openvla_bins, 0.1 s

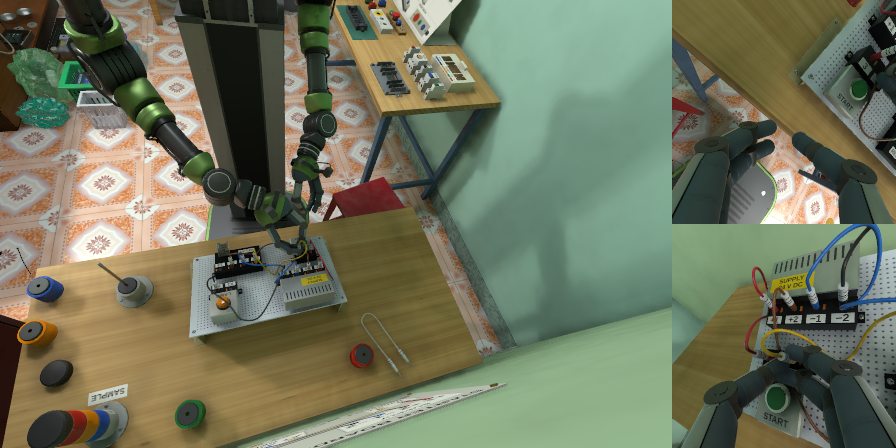R -93 57 787, 55 81 20, -80 58 -15, 0, tips 0 -4 142, 12 9 147, -12 -1 142. L -81 -45 907, 2 92 38, -58 32 -75, 16, tips 0 17 145, 12 -16 146, -12 -16 147. Base. Camera 801, 13 -50 -86

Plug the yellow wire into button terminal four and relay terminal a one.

128 128 128 128 128 128 0 128 128 128 128 128 128 128 128 128 128 128 128 128 128 128 33 128 128 128 128 128 128 128 128 128 128 128 128
